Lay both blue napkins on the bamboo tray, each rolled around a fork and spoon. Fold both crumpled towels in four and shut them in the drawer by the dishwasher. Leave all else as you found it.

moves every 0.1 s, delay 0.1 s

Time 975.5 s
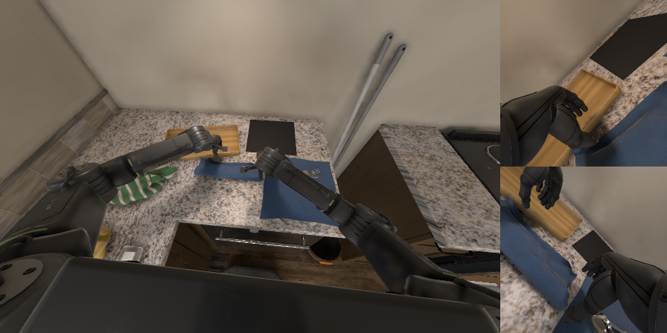C555 R507640347500600501498499600071t512497605i518581606m503581606r490581603l477581589e569607278 L460639368500600502489502401039t513486605i518435605m503435605r490435602l477433592e402585294 E506554

L474500480t500507500i500493500m500493500r500493500l500493500
L476502480t500502500i500499500m500499500r500499500l500498500
L477504481t500507500i500494500m500494500r500494500l501496500
L477505481t500502500i500498500m500498500r500498500
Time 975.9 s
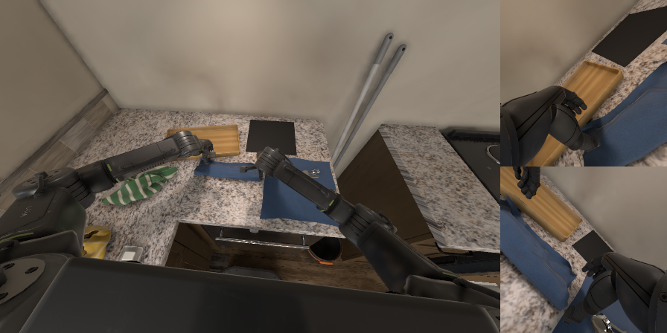C555 R507640347500600501498499600071t512497605i518581606m503581606r490581603l477581589e569607278 L451639361501600500489501401048t513491605i518431606m503430605r490430602l477428592e394581289 E506554

L479507482t500507500i500493500m500493500r500493500l501495499
L482507483t500503500i500497500m500497500r500497500l500497499
L486507486t500508500i500493500m500493500r500493500l499494498
L490505489i500494500m500494500r500494500l499494498
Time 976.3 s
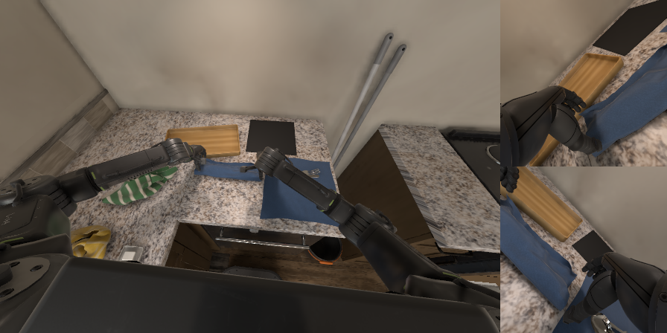C555 R507640347500600501498499600071t512497605i518581606m503581606r490581603l477581589e569607278 L444641356500600500489501401060t512497605i518425606m503425606r490424602l477424591e388580283 E506554

L494503493
hold
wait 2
R499502498500501500500i500499500m500499500r500499500 L501501499
R497505497t501503500i499498500r500498500l500499501 L501503499
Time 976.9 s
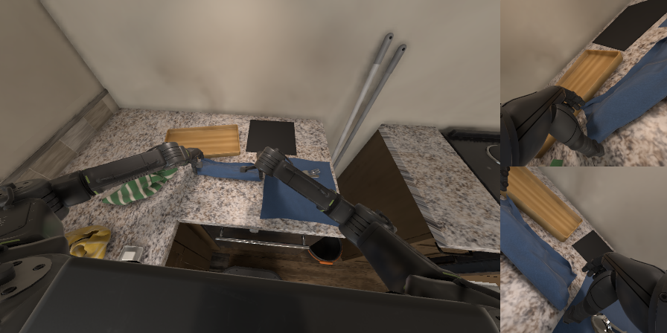C555 R507640347500600501498499600071t512497605i518581606m503581606r490581603l477581589e569607278 L442643354500600500489500401071t512503605i518419606m503419606r490419602l476419589e386579280 E506554

R494510496500502500500t501516501i499492501m501496500 L500507498
R493513495500503500500t500502500i500497500m500497500r500498500l500498501 L500510498501500501500
R493515495500503500500t500501500i500499500m500499500l500498501 L500512498
R494516496500503499500t500507500i500496500m500497500r500498500l500498501e493503499 L501512498
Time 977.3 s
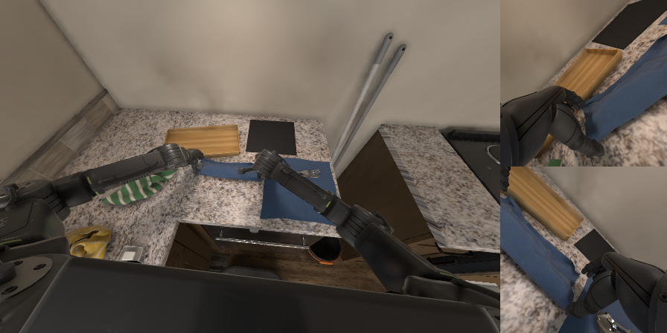C555 R505643346500600501500499600058t513506606i517575606m503578606r490579603l477580590e567608278 L442645354500600500489500401071t512503605i518419606m503419606r490419602l476419589e386580280 E506554

R497517497t500497500i500502500m500500499 L501512499
R499517498t500507500i500496500m500497500 L501513499
R500516498t500494499i500502499m500501500 L501512499
R501514498t500502500i500499500m500498500 L501511498
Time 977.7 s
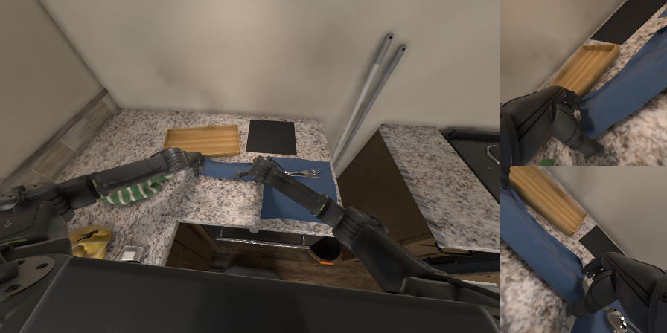C555 R504648345501600501503499600058t513506606i517575606m503576605r490577603l477578591e565609277 L442649354500600501489501401071t512503605i518419606m503419606r490419602l476419589e387582280 E506554

R501512498t501515499i500492500m500495500 L501509498
R501508499t500497499i500502500m500501500 L501507499
R501505499m500502500
hold
